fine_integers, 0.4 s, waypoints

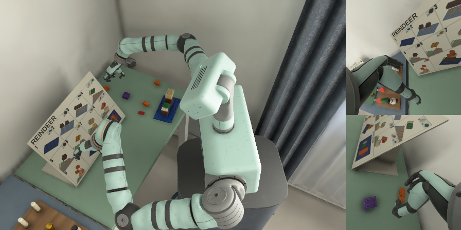R 469 -545 111, -5 4 -100, 94 33 -4, 29, tips 13 11 90, 13 67 92, 5 37 62. L 517 -56 229, 0 0 -100, -100 0 0, 81, tips 13 10 103, 18 -89 104, 3 -89 105. Base. Camera 237 546 1303, -3 -58 -81, -100 6 0
46938,-54503,11060,-17852,-25042,-46,2858,1281,1090,9046,1290,6747,9168,536,3668,6226,51747,-5558,22946,-22202,22218,28,8060,1272,1028,10333,1782,-8899,10428,345,-8948,10526,0,0,0

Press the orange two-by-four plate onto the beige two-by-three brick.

52178,-56728,10456,-23542,-19932,-369,2897,1226,1011,9022,1291,6756,9086,510,3709,6277,51760,-5557,22931,-22208,22226,45,8060,1272,1027,10333,1782,-8897,10428,345,-8946,10526,-2,0,0
